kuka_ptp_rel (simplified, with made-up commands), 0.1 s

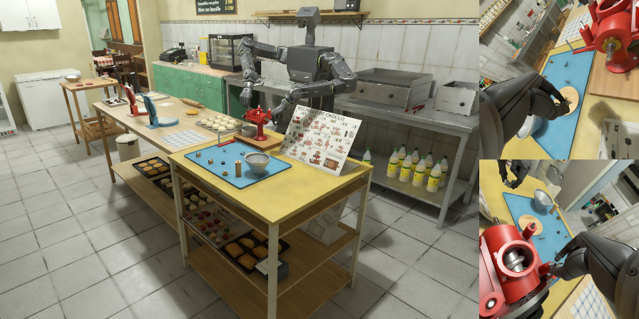R joints 111 20 -130 96 71 -30 59, 569 -17 234, 0 -1 -100, 84 54 0, 5, tips 12 27 105, 13 52 106, 5 36 62, -8 34 55, -17 33 50. L joints 67 58 -77 93 81 -47 -6, 570 243 191, -1 0 -100, -78 63 1, 3, tips 15 -28 105, 15 -49 106, 5 -38 52, -9 -36 47, -18 -35 43. Torso joints 894. Base. Camera 1752 1483 765, -54 -73 -42, -80 60 -3

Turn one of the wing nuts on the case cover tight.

R: PTP_REL {A1 -0.89, A2 -0.07, A3 1.54, A4 0.83, A5 -4.43, A6 -4.72, A7 8.23}
L: PTP_REL {A1 -0.05, A2 -0.04, A3 -0.02, A4 -0.06, A5 -0.02, A6 0.06, A7 -0.03}
L: GRIP(0.0)
